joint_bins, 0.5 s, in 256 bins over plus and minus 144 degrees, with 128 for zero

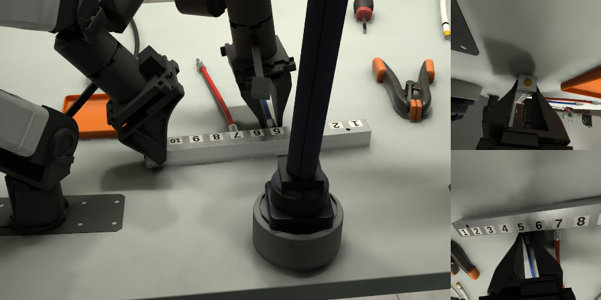R joints 61 31 88 67 95 53, 212 10 20, 2 -15 -99, -13 98 -15, 18. L joints 34 -45 160 38 61 -42, 164 164 17, 7 -62 -78, 99 12 0, 30. Camera -638 103 578, 82 -3 -58, -4 -100 -1

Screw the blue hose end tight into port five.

112 107 169 77 94 120 62 128 128 128 128 128 128 68
